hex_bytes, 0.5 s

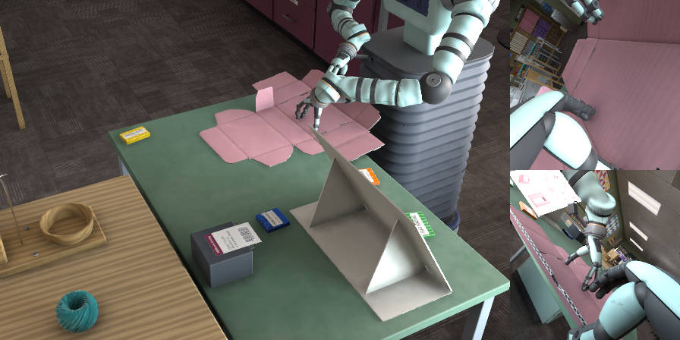R 255 1038 1881, -27 88 -38, -52 -47 -71, 51, tips 12 5 104, 18 68 106, 4 68 105. L 166 1085 1728, -13 99 -5, 43 1 -90, 79, tips 12 6 103, 16 -86 105, 2 -86 105. Base. Camera 1901, 0 59 81, 100 0 0

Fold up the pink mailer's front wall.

6D2A678CF9DA7459B59957FF8338028008008008008008007FB7FE8038008008000FC80080080080C7FA7FC80D7FE7FB800800800
